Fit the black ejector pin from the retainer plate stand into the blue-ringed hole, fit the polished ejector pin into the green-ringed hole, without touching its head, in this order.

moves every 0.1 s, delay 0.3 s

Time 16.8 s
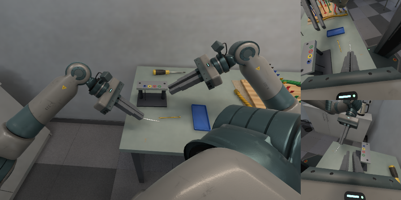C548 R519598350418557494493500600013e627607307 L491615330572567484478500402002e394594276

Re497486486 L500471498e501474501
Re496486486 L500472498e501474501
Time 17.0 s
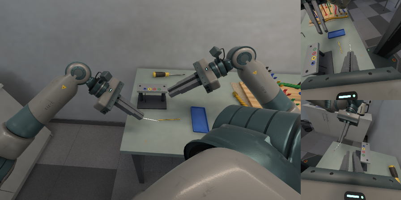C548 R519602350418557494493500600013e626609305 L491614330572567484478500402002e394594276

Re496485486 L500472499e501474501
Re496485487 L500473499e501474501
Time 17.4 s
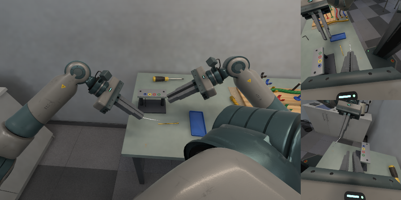C548 R519611350418557494493500600013e625614299 L491613330572567484478500402002e394594276

Re496484488 L500477498e501477500
Re495484489 L500478498e501478499
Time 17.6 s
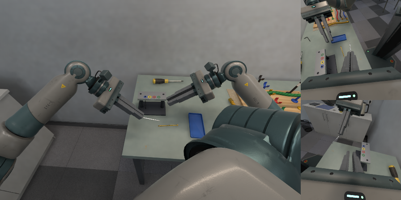C548 R519616350418557494493500600013e624616297 L491613330572567484478500403002e394593276

R500498498e495484489 L500480498e501479499
Re496486492 L500482499e501481499
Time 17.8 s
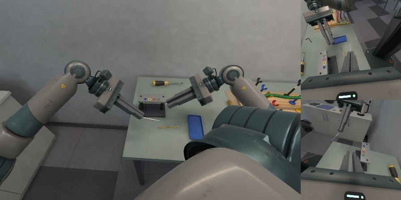C548 R519620350418557494493500600013e623617294 L491613330572567484478500403002e394594276

Re497489494 L500485499e500484500
Re497492496 L500487499e500488500
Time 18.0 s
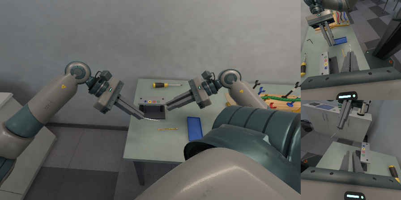C548 R519624350418557494493500600013e623619292 L492614330572567483478500403002e394594276

L500489499e500490500
R500498499 L500491499
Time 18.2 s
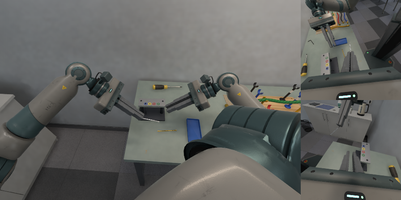C548 R519628350418557494493500600013e622620290 L492615330572567483478500403002e394595276

hold
hold
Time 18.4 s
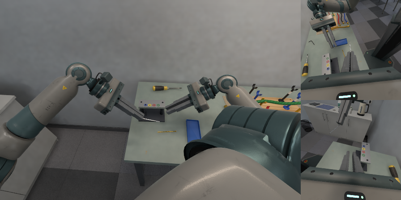C548 R519631350418557494493500600013e621621289 L492615330572567484478500402002e394594276

hold
R498506500501507501500 L502498504490488503500
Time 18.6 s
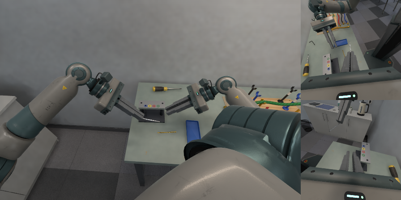C548 R519632350418557494493500600013e621622288 L492615330572567484478500403002e394594276

R497514501501514501500 L505499509479475506500
R496521501502520502500 L508499514469464508500
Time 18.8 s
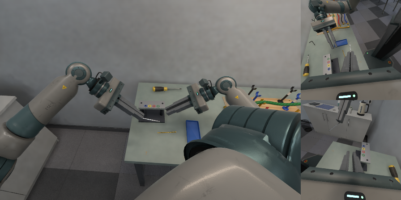C548 R519632350418557494493500600013e621622288 L492615330572567483478500403002e394594276

R497521502502522502500 L509499516466459508500
R497521503503522503500 L509499518464456507500
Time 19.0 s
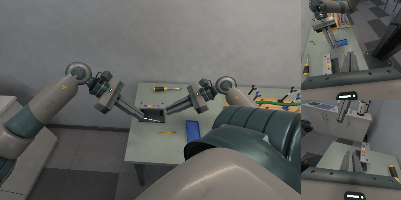C548 R519633350418557496495500600013e621622287 L492615330572567484481497402002e394594276

R497519504503522504500 L509499519463455507500
R497517506503522504500 L509499519463454506500
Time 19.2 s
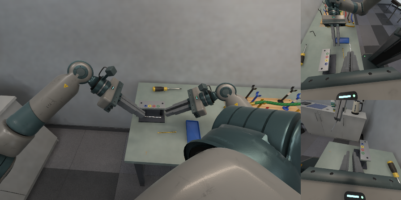C548 R518636350418556506506499600013e618626279 L493615333572568486502479402002e394592278

R498516507502521505500 L509499519463454505500
R498515508502521505500 L509499518464454504500
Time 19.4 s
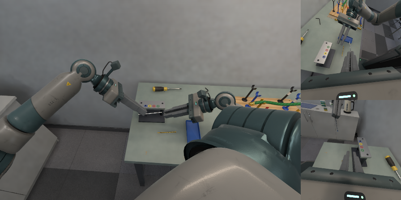C548 R518640351418555518520498598013e614630270 L495615337571569490528459413002e395589279

R499514509503521506500 L509499518464454503500
R499513509503521506500 L509499518464453502500
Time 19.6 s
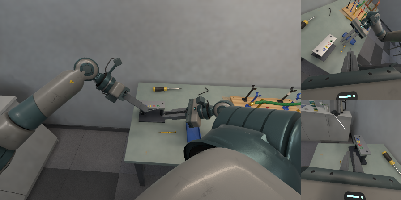C548 R517645353421551533536497593013e605636256 L497615341570571494556440443002e396585282

R500512509503521507500 L509499519464453500500
R500511508503519507500 L510499518465453499500e509490508
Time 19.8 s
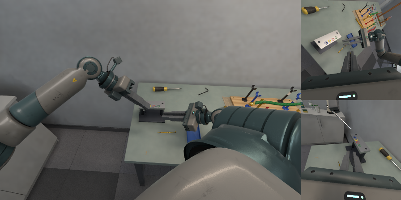C548 R517647354423549540545497589013e601638252 L498615344570572497567433467002e396584283

R501510508503517506500 L510499519465453499500e510492507
R501506505502511504500 L510499520465453498500e512490509
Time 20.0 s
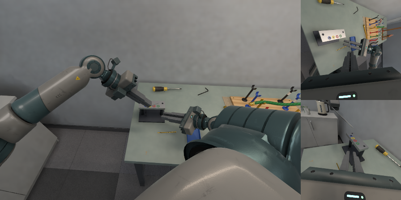C548 R517650356428545553559498581013e587642240 L500615348569573502572432511002e398580285

R501503502501506502500 L511500521465452497500
L512499523466452495500
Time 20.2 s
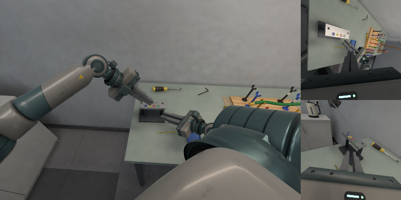C548 R517652358432541560566499575013e582643237 L502615351568573504567435537002e399579286

L512500524467452495500
L511506522469455494500
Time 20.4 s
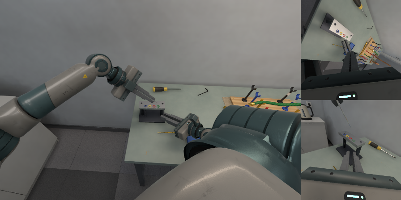C548 R517654359436538566572500570013e576644232 L503616354567574508551447567002e401578287

R500498498 L508512518472460494500
L505515510481471495500
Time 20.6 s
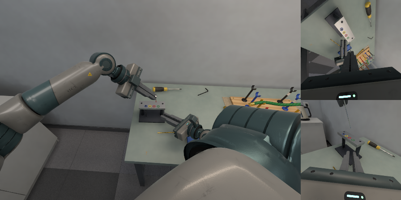C548 R517654359437538568573500568013e574644231 L506616360566574513520467592002e405575290

L502513504489483497500
L500510500
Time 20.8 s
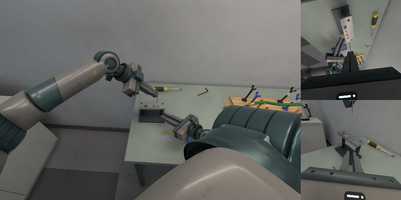C548 R517654359437538568573500568013e574644231 L508616363564575515499481598002e406574291

L500508499
hold
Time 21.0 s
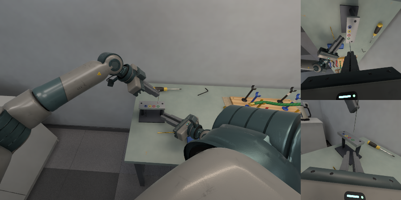C548 R517654359437538568573500568013e574644231 L509619366563575518478496597002e408574292

L500501498500500500500
L500499498
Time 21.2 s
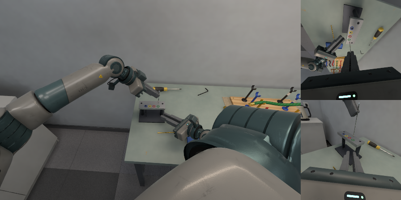C548 R517654359437538568573500568013e574644231 L509622366563575519472500596002e408575292

hold
hold
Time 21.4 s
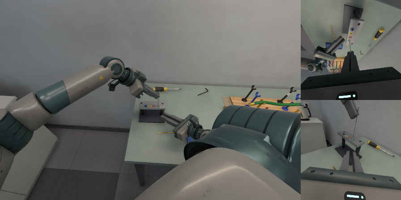C548 R517654359437538568573500568013e574644231 L509623366563575519472500596002e409576292

L500502498
L500505498
L500505498
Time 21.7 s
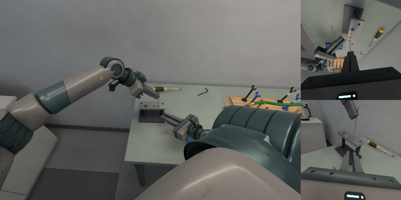C548 R517654359437538568573500568013e574644231 L509623366563575519472500596002e408576291

hold
hold
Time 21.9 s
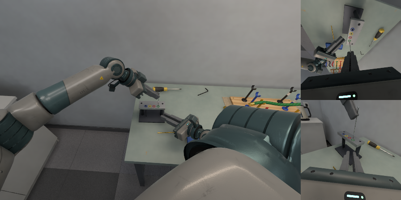C548 R517654359437538568573500568013e574644231 L509624366563575518472500596002e408576291

hold
L500502498
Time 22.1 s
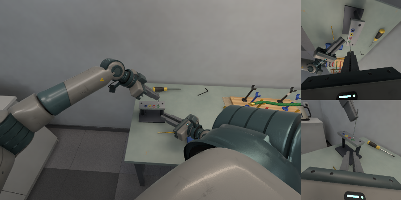C548 R517654359437538568573500568013e574644231 L509625366563575518472500596002e408577291

L499504499
L499504499
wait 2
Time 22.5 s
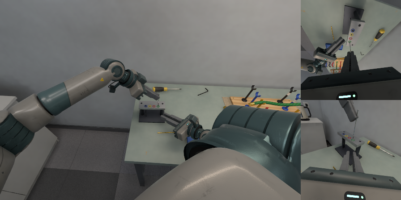C548 R517654359437538568573500568013e574644231 L509625366563575519472500596002e408577291

hold
R496499503 L500508498
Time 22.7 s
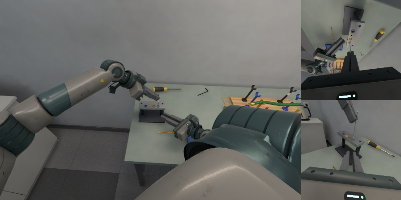C548 R517654359437538568573500568013e574644231 L509626366563575519472500596002e409578291

R493499507501500500500 L500517498
R490499510 L500525498
R489499510 L500526499
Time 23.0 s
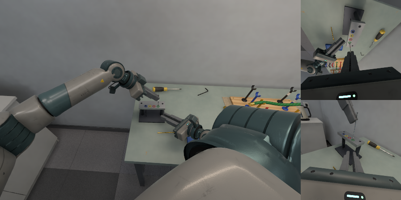C548 R517654359437538568573500568013e574644231 L509626366563575519472500596002e409578291

R489499510 L500525499
R490499510 L500522499
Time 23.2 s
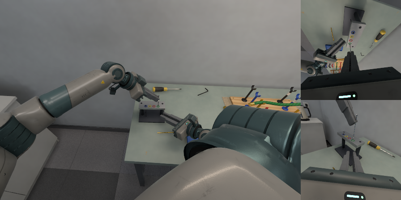C548 R516654361437537568573500568013e572646234 L509630366563575518472500596002e409581290

R490500509 L500514498
R491499509 L500507498
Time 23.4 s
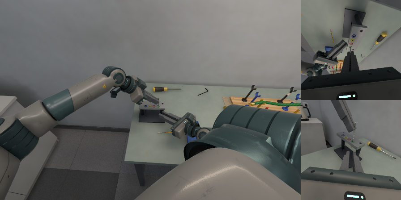C548 R514654362437537568573500568013e571647235 L509634366563575518472500596002e410583290

R494499505
R497499502
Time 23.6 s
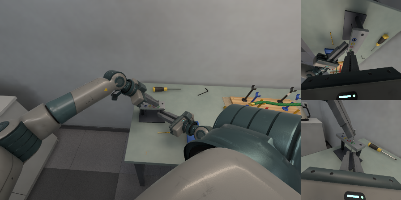C548 R512654364437537568573500568013e570648237 L509638366563575518472500596002e410585289

R499499499
hold
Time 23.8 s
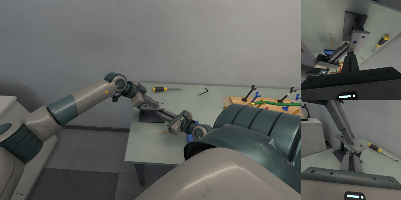C548 R511654366437537568573500568013e568649239 L509640366563575519472500596002e411586289

hold
R500499499500500500487
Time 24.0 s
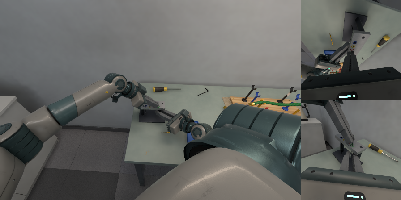C548 R510654367437537568573500568013e567650240 L509640366563575519472500596002e411586289

hold
hold
hold
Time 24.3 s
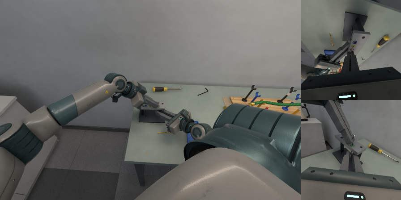C548 R510654367437537568573500568013e567650240 L509640366563575519472500596002e411586289

hold
hold
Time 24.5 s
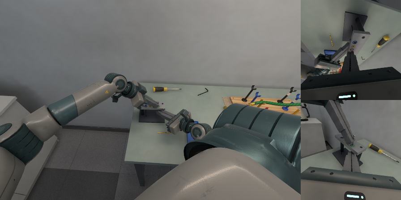C548 R510654367437537568573500568001e567650240 L509640366563575519472500596002e411586289

L500498499500500500522
hold
